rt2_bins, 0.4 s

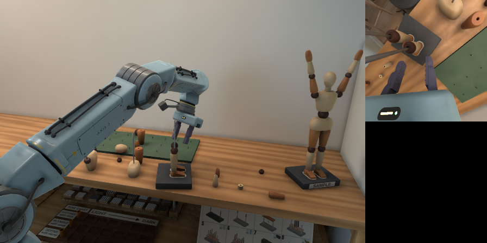R 644 -185 132, -38 23 -90, 51 86 0, 44. Camera -297 -430 541, 91 22 -34, 24 -97 2

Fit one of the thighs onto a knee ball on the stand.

0 145 190 129 122 118 128 100
